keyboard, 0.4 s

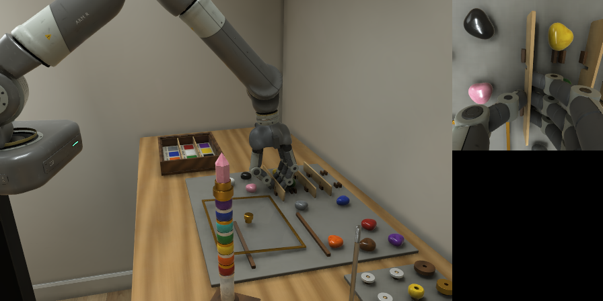R 121 449 962, 11 99 2, 98 -11 19, 0, tips 0 -12 175, 30 9 178, 0 10 178, -30 11 177. Base. Camera 486, -1 35 94, 100 3 0

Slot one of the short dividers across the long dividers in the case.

> a18 r47 w21 e5
